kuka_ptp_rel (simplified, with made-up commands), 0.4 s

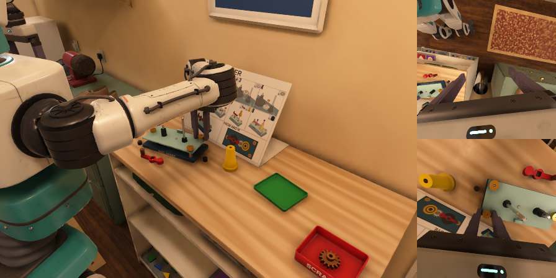R joints 91 27 -103 70 -85 79 -142, 566 -184 901, 0 0 -100, -7 100 0, 31. L joints -12 118 29 110 121 -94 32, 363 369 1133, 0 0 -100, 0 100 0, 128. Torso joints 391. Base. Camera -193 -625 1454, 74 40 -54, 46 -89 -3

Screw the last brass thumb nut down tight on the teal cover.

R: PTP_REL {A1 -0.20, A2 -0.04, A3 0.31, A4 -0.06, A5 -0.21, A6 0.15, A7 -7.90}
R: GRIP(0.0)
